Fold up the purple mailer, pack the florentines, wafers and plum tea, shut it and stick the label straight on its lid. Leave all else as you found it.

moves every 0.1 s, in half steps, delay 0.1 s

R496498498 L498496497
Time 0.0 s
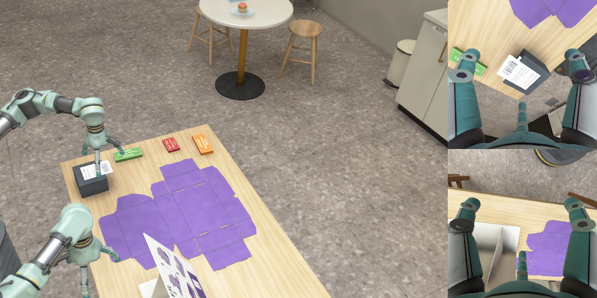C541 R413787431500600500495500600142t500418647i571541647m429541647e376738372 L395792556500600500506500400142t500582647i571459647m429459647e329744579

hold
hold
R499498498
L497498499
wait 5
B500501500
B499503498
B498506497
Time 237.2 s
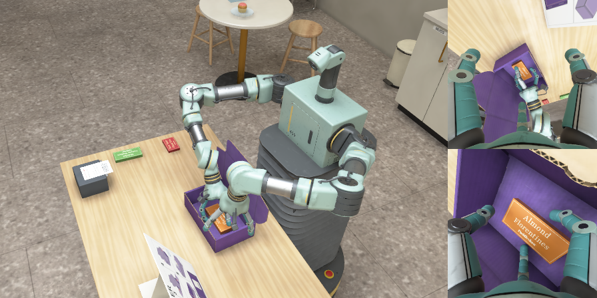C541 R511824514523587456459550576102t500441647i547533646m450533646e480750604 L515775473490598519412500452142t500582646i571459647m429459646e590717448

Ri510502500m495501500
Ri508500500m495500500
Ri508499500m496499500
hold
Ri503499500
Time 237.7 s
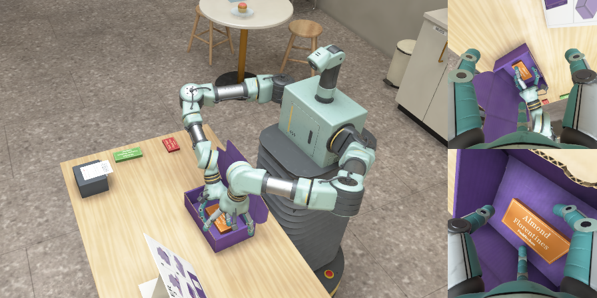C541 R511824514523587456459550576108t500441647i557531646m446531646e480750604 L515775473490598519412500452142t500582646i571459647m429459646e590717448

R501500502i501500500m499500500
R501490502i499500500
R503476501i498500500m500499500
R503446501i497500500m501499500e499466503 Le494504501
R504422502i496499500m502499500e500446504
R502400503m503500500e501438509
R498396508500502500500i497499500m502500500e502438515
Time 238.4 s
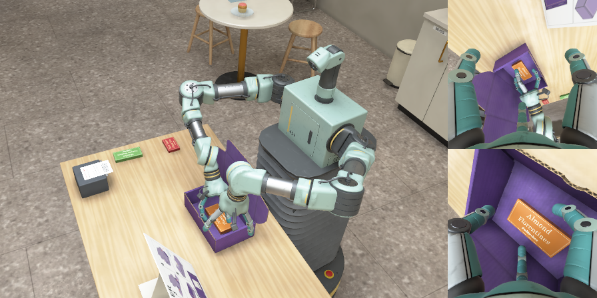C541 R511813514524586456459550576104t500441647i553530646m447530646e480742605 L515775473490598519412500452142t500582646i571459647m429459646e590717448

R470416531500516500500
R438450561500530500500
R415478584500542500500
R405488592500546500500
R405492592500546500500
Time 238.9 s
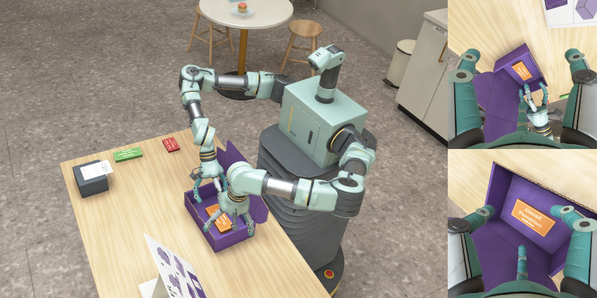C541 R500802523515586452473550582103t500441647i552530646m448530646e480735622 L515775473490598519412500452142t500582646i571459647m429459646e590717448

R408494592500546500500
R409496590500546500500
R410500591500548500500e517502585
R409502590500548500500 L503498501
R407504591500548500500
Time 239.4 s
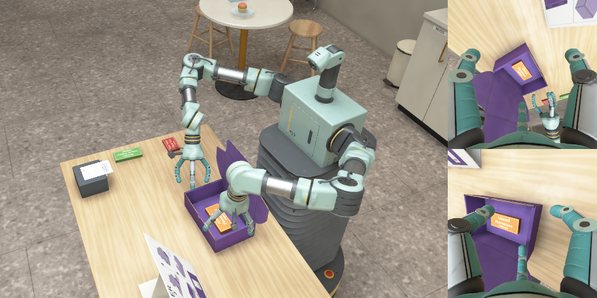C541 R479802542498586449504551586103t500441647i551530646m448530646e483735643 L515775473490598519412500452142t500582646i571459647m429459646e590717448

R409506590501546502500
R409508590503546501500
R409510590503546501500
R408510588500548500500e517510541
R408512588500548500500e516506535
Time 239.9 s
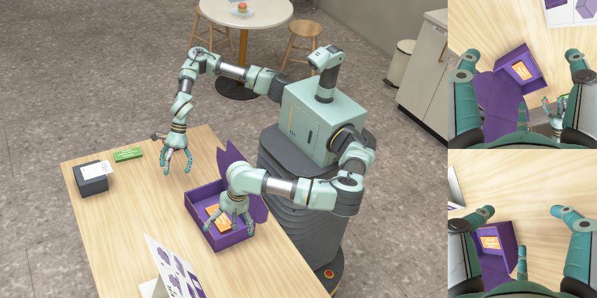C541 R457804562481586453533550580103t500441647i551530646m448530646e487738657 L515775473490598518412500452142t500582646i571459647m429459646e590717448

R408512588501546502500
R406514589501546502500
R405514587501546502500
R406516584500548500500
R406514584501548502500
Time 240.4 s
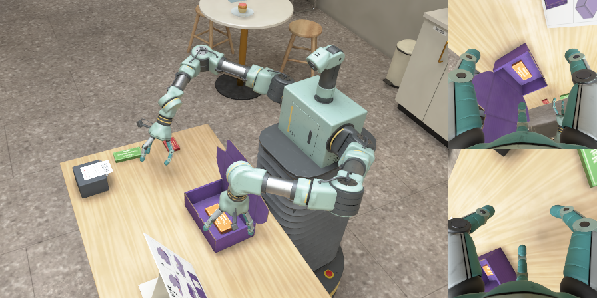C541 R436807581466586463559550564103t500441647i551530646m448530646e490740663 L515775473490598518412500452142t500582646i571459647m429459646e590717448

R405514583501548502500
R402514582501546502500
R401514580501546502500e483510471
R406512577501544502500e484508468
R436508553501532502500
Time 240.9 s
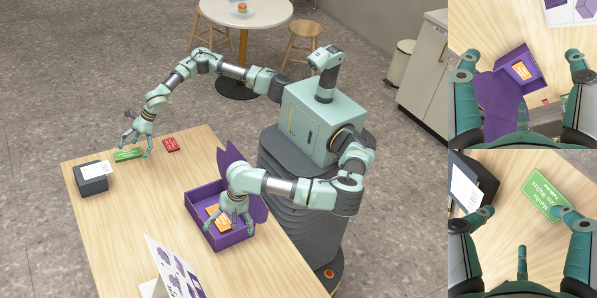C541 R411812601455587478578550537103t500441647i551530646m448530646e488743661 L514775473490598518412500452142t500582646i571459647m429459646e590717448

R469502527
hold
hold
hold
hold
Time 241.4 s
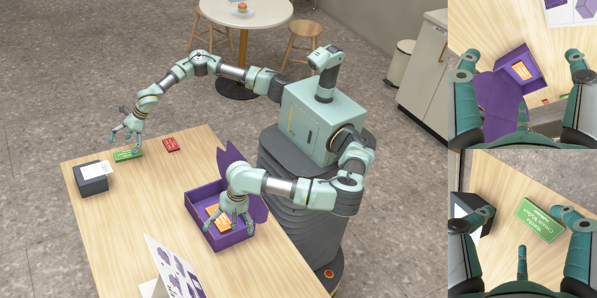C541 R407812604453586482580550531103t500441647i551530646m448530646e488743659 L515775473490598518412500452142t500582646i571459647m429459646e590717448

hold
R502496496
R504496495
hold
hold
hold
